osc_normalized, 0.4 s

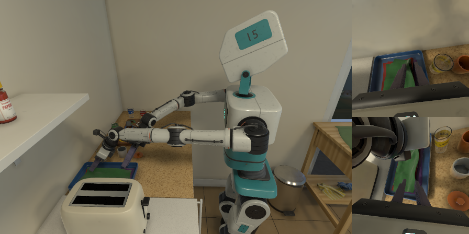R 636 159 62, 42 46 -78, 12 -88 -46, 30. L 809 182 43, 61 8 -79, 13 -99 0, 29. Base. Camera 222 891 729, 17 -88 -45, -98 -18 -3

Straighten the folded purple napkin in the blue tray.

[0.000, 0.000, 0.000, 0.000, 0.000, 0.000, 0.54, 0.000, 0.000, 0.000, 0.000, 0.000, 0.000, 0.66, 0.000, 0.000, 0.000]
